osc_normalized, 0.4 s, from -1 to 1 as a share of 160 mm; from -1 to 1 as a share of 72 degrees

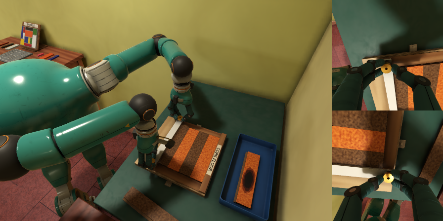R 357 281 38, 1 -1 -100, 67 -74 1, 14, tips 0 -16 145, 12 15 146, -12 15 146. L 236 477 37, 0 -1 -100, 93 37 -1, 13, tips 0 15 145, 12 -14 146, -12 -16 146. Base. Camera 700 172 585, -66 34 -68, 49 87 -5

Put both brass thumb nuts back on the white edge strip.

[0.001, 0.004, 0.000, -0.002, -0.003, -0.285, 0.73, 0.000, -0.057, 0.018, 0.000, 0.052, 0.012, 0.000, 0.046, 0.011, -0.002, -0.003, -0.002, 0.000, 0.004, -0.290, 0.74, 0.000, 0.058, 0.016, 0.000, -0.051, 0.014, 0.000, -0.044, 0.011, 0.000, 0.000, 0.000]
